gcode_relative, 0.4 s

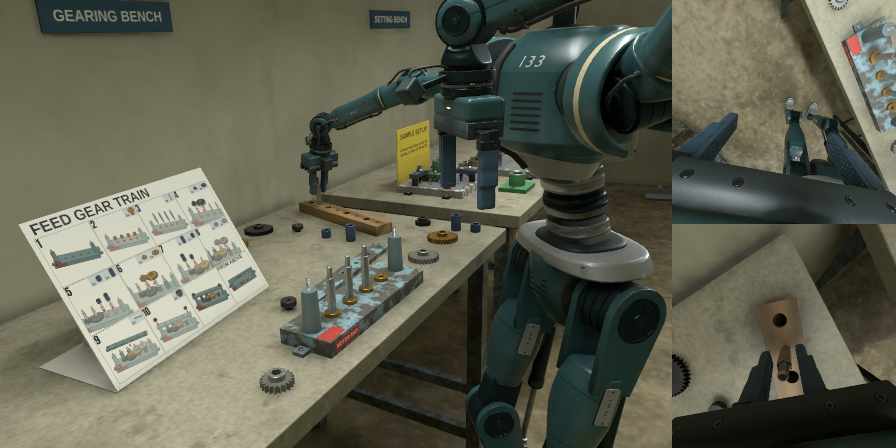R 377 -725 80, 10 -19 -98, -89 -46 0, 30. L 324 261 307, 0 0 -100, 0 -100 0, 110. Base. Camera 618 923 492, -17 -94 -30, -98 19 -6

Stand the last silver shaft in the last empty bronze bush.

T1 G91 G1 X0.3 Y-0.1 Z-1.3 A0.0 B0.0 C0.0 S0.0
